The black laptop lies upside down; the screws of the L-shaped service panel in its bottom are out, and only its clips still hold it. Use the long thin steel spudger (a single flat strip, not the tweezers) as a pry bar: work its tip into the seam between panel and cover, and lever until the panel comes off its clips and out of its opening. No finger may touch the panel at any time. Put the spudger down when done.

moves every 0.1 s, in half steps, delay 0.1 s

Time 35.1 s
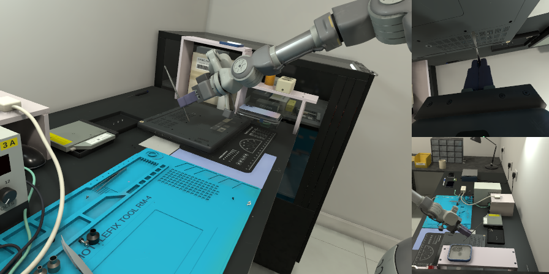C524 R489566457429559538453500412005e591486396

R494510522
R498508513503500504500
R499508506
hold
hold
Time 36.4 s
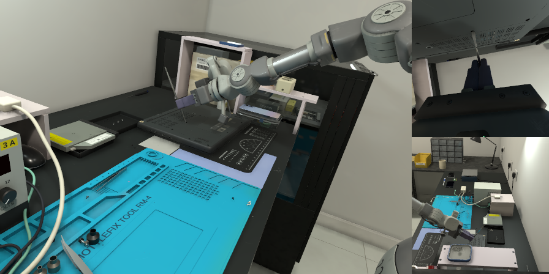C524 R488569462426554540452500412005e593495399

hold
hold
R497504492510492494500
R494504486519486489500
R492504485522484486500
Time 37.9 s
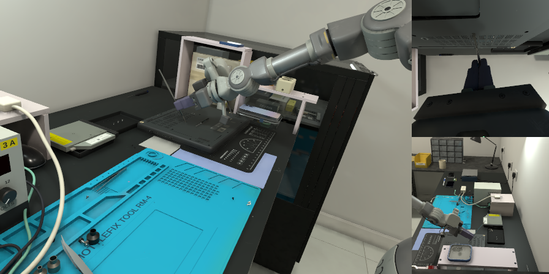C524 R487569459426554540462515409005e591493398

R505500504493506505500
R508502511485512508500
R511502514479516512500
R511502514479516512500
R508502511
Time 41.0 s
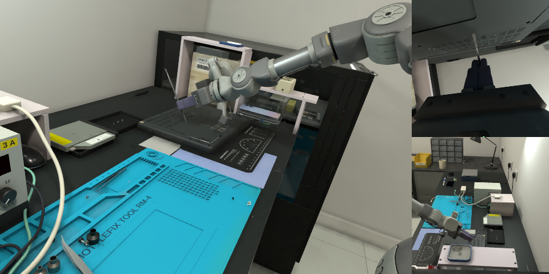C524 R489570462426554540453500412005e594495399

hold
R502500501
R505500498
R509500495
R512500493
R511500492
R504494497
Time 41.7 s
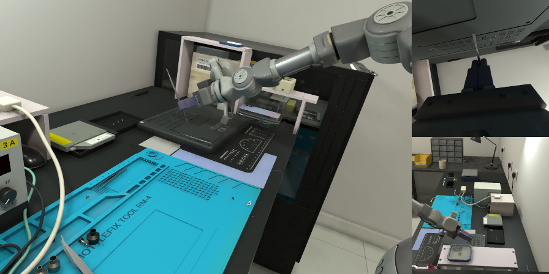C524 R490570461426554540453500412005e595495399

R496488503
R493486510
R494490517
R495498520
R497502519
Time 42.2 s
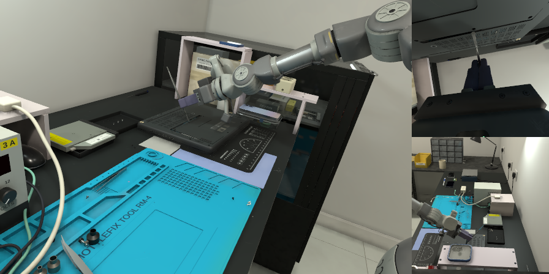C524 R490568462426554540453500412005e595494399

hold
R500500504
hold
hold
R504504497
R504510495
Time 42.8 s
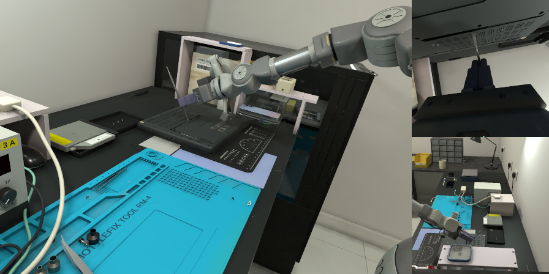C524 R489569465426554540453500412005e594497399

R507514495495500491500
R510512494492500485500
R511508492489500481500
R515508492489502481500
R515508492491500482500
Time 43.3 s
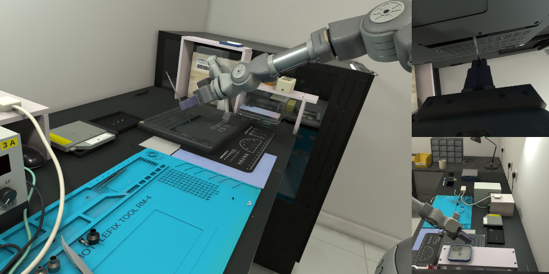C524 R491571463430561537453500412005e592494398

R514506494492500485500
R514504494496500489500
R512502493
R509498495
R504492497
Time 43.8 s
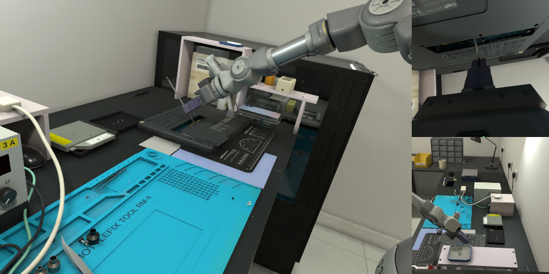C524 R494573462436569535452500412005e589490396

R501490498
R501490498
R503490499
R503492499
R505494498
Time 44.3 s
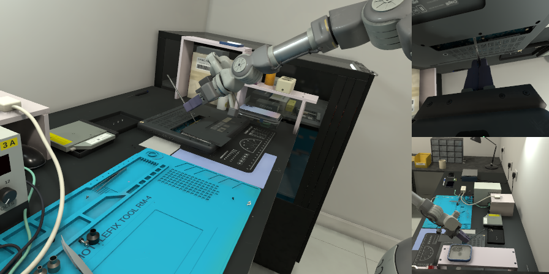C524 R495571462436569535452500412005e589488396

R506496496
R506498496
hold
hold
hold
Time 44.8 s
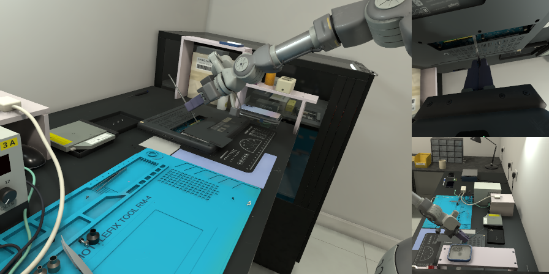C524 R496570461436569535452500412005e590487396

R506500496
R512500495
R515498492
R515498492
R511500492
hold
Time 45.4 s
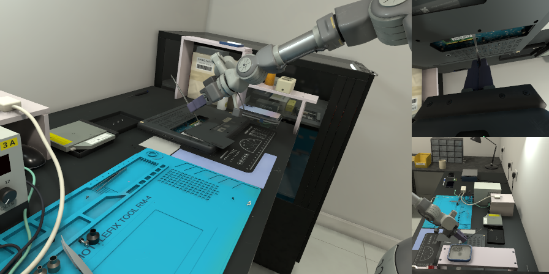C524 R498570460436569535452500412005e592485395

hold
hold
R496496503
R493492505
R486482506
R480472508
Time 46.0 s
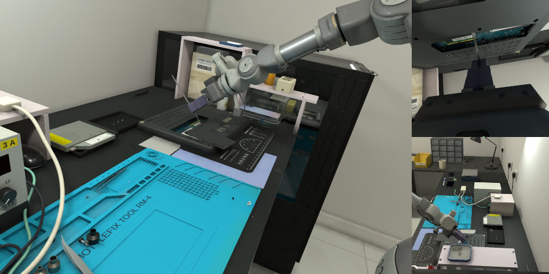C524 R498570460436569535452500412005e592485395

R473462500497504501500
R467460486494510499500
R460462458487520496500
R456468432481528493500
R451472414478534491500
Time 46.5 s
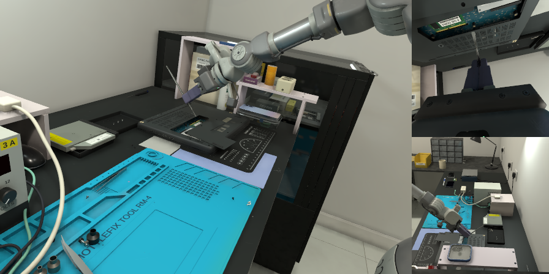C524 R492563458438570535448497415005e585480391

R452474407478538491500
R454482408476538490500
R456492412475540492500
R456502416475540492500
R457508419475540492500
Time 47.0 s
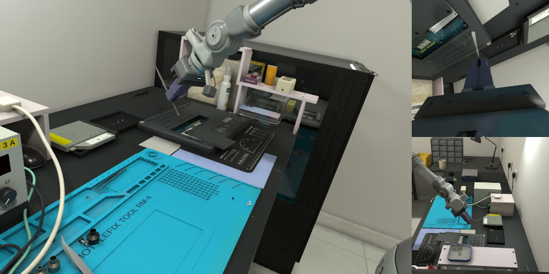C524 R482558441451579537428487432005e564467370

R457508419476538490500
R459510420476538490500
R457510419477538493500
R457512419477538493500
R459510420475538492500
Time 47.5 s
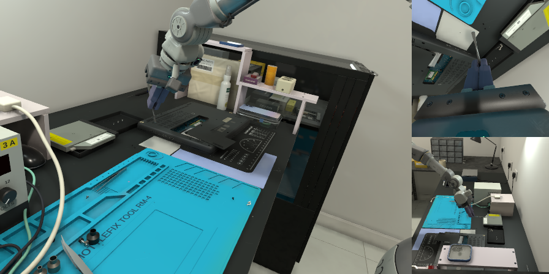C524 R472560420468589532409481463005e548469354

R459512420475538492500
R459510420475538492500
R457512419475536492500
R459522420475536492500
R459534420476536495500
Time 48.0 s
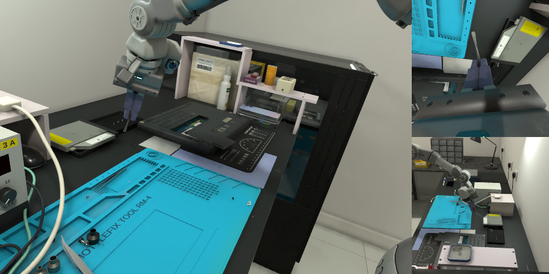C524 R462563402482596522402483496005e538477345

R461546421476536495500
R463556422477534493500
R467562431478530494500
R472566439482526496500
R479562461487518498500
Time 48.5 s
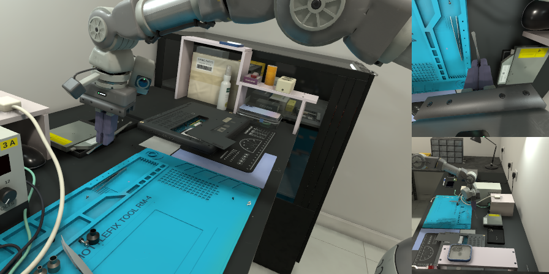C524 R453573385492599508404490525005e531493342

R487562480494510499500
R494554495
R496544498
R497528501
R497516501
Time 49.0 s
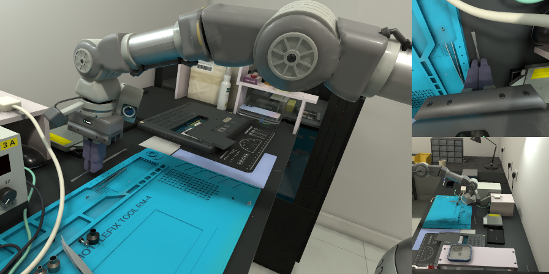C524 R450586379493600503406493534005e528506343

hold
hold
hold
R500500500500500500510
hold
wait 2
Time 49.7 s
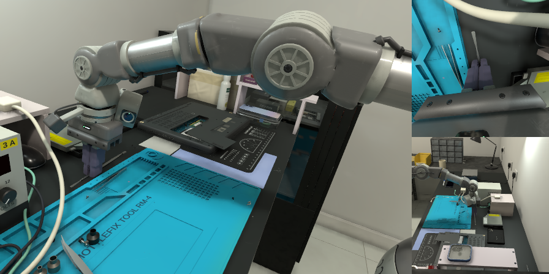C524 R450589379493600503406493534005e528509343

hold
hold
R503494499
R503482499
R504460497
R505434498
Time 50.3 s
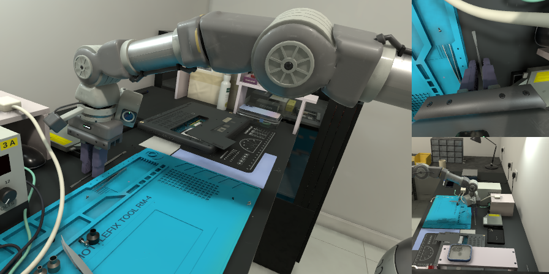C524 R450588379493600503406493534015e528507343

R513418495500500500513
R524410492
R537414484
R551422478
R556438476
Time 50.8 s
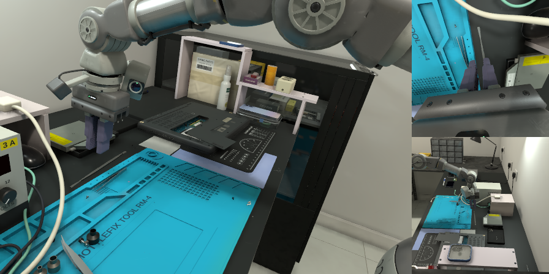C524 R453573378493600503406492534015e531489340

R548454479
R532472489
R514488494
hold
hold
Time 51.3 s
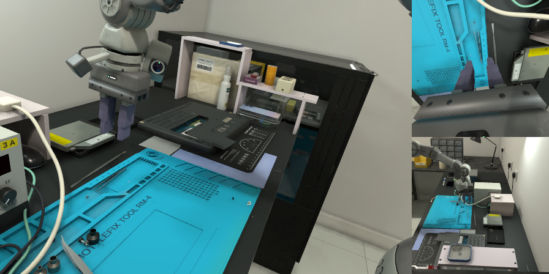C524 R463561374493600503406492534028e537473335

hold
hold
hold
hold
hold
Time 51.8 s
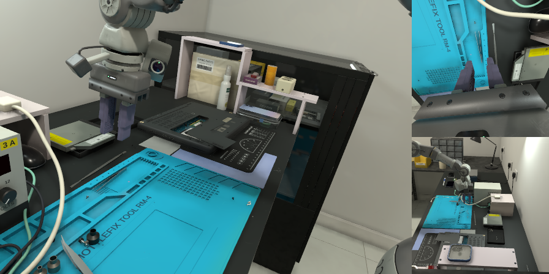C524 R463561374493600503406493534028e537473335

hold
hold
hold
hold
hold
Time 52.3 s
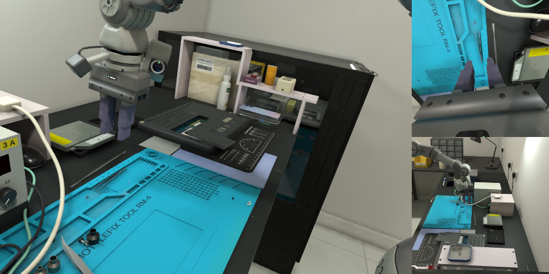C524 R463561374493600503406493534028e537473335

done
